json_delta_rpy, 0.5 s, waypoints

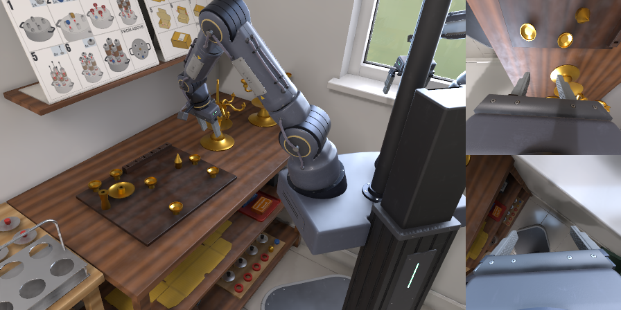R 307 -271 304, 25 -5 -97, -17 -99 0, 110. L 410 374 166, 21 -29 -93, 83 56 1, 54. Base. Camera -704 604 799, 81 -23 -54, -25 -97 3

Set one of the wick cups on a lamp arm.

{"right": {"position": {"x": 0.1, "y": 0.4, "z": 0.1}}, "left": {"position": {"x": -61.2, "y": 12.7, "z": -93.2}, "rotation": {"roll": 0.5, "pitch": 0.6, "yaw": -2.2}}}
